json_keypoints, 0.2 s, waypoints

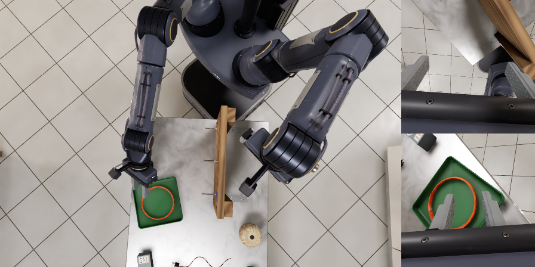R 677 212 927, 55 42 -72, 24 -91 -34, 38. L 350 377 1188, 0 0 -100, 0 -100 0, 110. Camera 475 303 1847, -8 -10 -99, -74 67 -1
{"right": {"points": [611.0, 161.5, 1013.8, 670.1, 238.5, 937.4, 684.3, 185.7, 917.3]}, "left": {"points": [350.3, 377.0, 1308.2, 350.0, 311.8, 1188.3, 350.0, 441.8, 1188.0]}}

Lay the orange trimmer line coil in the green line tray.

{"right": {"points": [597.0, 155.3, 1043.7, 655.4, 236.8, 970.2, 671.4, 178.1, 946.7]}, "left": {"points": [350.3, 377.2, 1308.0, 350.2, 312.2, 1188.1, 350.3, 442.2, 1188.0]}}
